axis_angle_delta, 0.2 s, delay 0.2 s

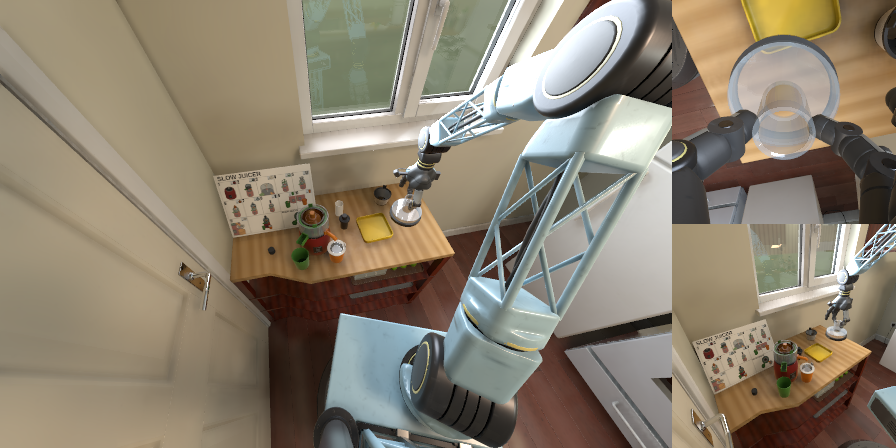R 694 17 228, -1 1 -100, 100 7 -1, 42, tips 0 -34 175, 30 94 176, 0 32 177, -30 96 176. Camera 12 216 919, 59 10 -80, 17 -99 0

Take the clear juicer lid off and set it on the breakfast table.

position: 2.2 -5.7 -8.4; rotation: 0.03 -0.03 -1.00 4.5; gripper: 2.8; thumb: 0.0 3.6 -1.5; index: 0.0 0.0 0.0; middle: 0.0 -5.3 -2.7; ring: 0.0 0.0 0.0
